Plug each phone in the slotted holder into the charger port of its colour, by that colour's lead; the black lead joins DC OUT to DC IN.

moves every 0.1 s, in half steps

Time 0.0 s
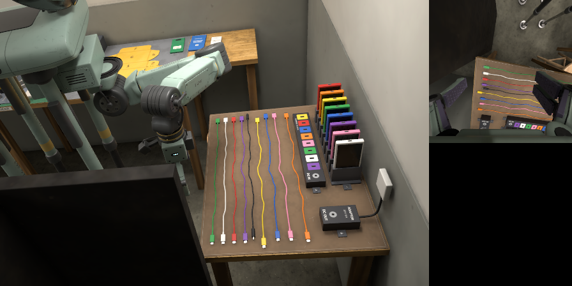C541 R454671415500600500486500599120e479635498

hold
B500502501
B501509503
B503517505
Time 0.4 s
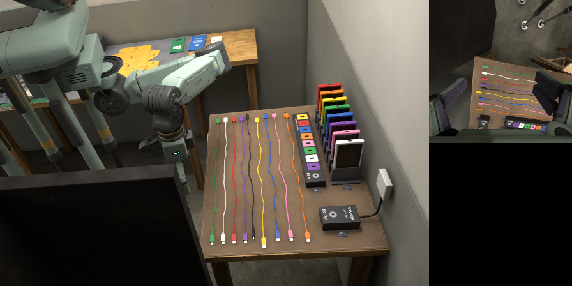C541 R454671418500600500485500599120e479635500

B505525507
B506532509
B506537510
B506539511
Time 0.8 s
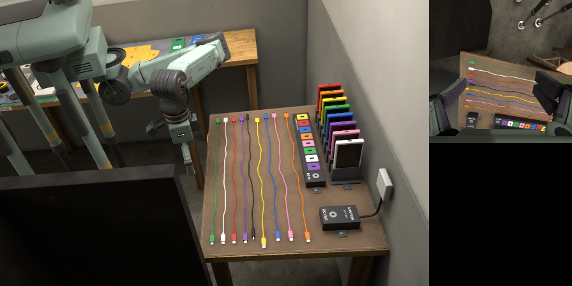C541 R456671435500600500482500598120e479635516

B506538511
B506535511
B505531509
B504525507
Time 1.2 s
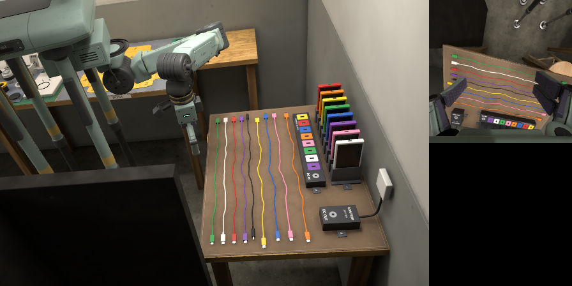C541 R458671453500600500480500598120e479635536

B503517505
hold
hold
hold
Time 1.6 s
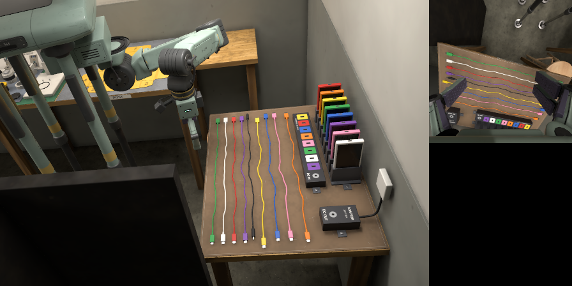C541 R459671456500600500479500598120e479635541

hold
hold
hold
hold
R513502525500486500460e492474537
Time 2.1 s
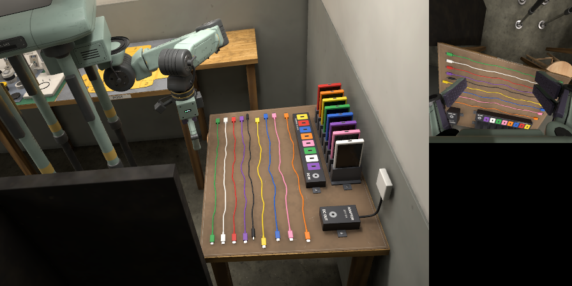C541 R459671456500600500479500598120e479635541

R527504549500474500460e487466568
R537504568500466500460
R537506570500464500460
R539508570500462500460
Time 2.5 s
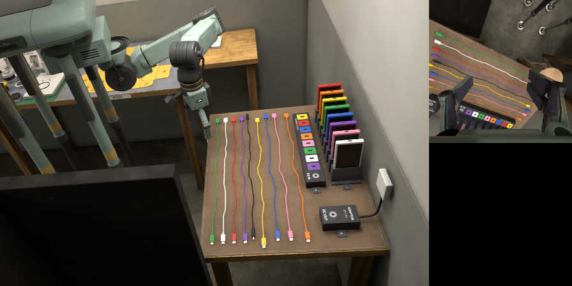C541 R465672469500600500458500591098e476631556

R540508572500464500460
R542510574500464500460
R542512576500464500460
R542512574502464500460
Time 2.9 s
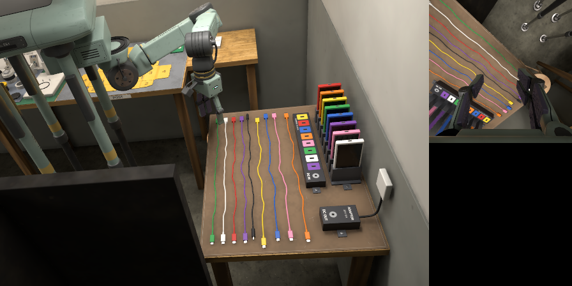C541 R474674485500600499435501576061e472633573

R542512576502464500460e459478571
R542514578502464500468e453474571
R543516582500464500500e455490567
R547518584500464500500
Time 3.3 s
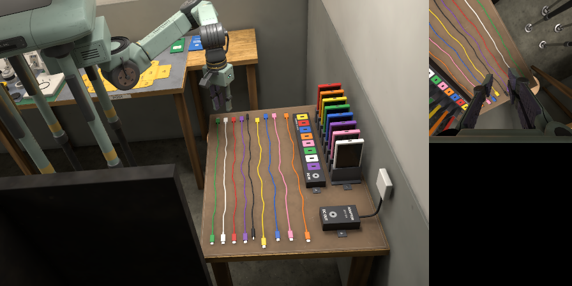C541 R483677501500600500418500557025e463630588

R549520585500464500500
R547522586500464500500
R547524586500464500500
R550526589502464500500
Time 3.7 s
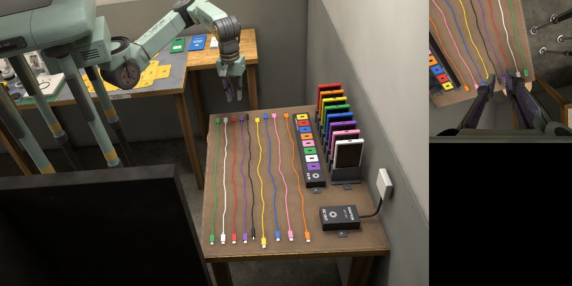C541 R493682519500600499406500533020e454634600

R547526588502466500500
R542524578502470500500
R537522567500474500500
R529518551500482498500
